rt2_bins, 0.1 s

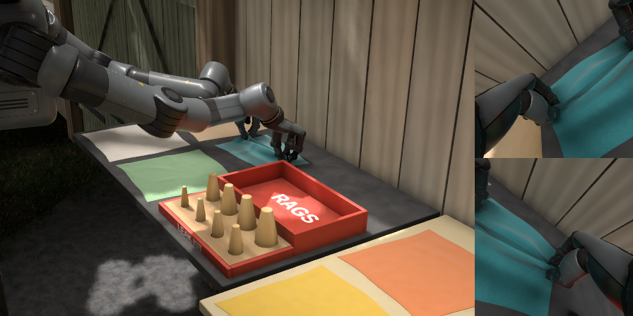R 726 36 22, 1 1 -100, 97 22 1, 0, tips 17 31 123, 23 46 123, 6 48 123, -14 43 56. L 674 226 21, 0 1 -100, -97 -23 0, 0, tips 18 -42 122, 24 -57 125, 6 -54 125, -14 -43 57. Base. Camera 113 -1460 722, 27 87 -40, 95 -30 0

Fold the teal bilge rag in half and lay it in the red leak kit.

0 128 128 133 129 131 128 255 128 128 128 128 128 128 128 128 128 128 128 128 128 128 133 128 128 128 255 128 128 128 128 128 128 128 128 128 128 128 128 128 128 128
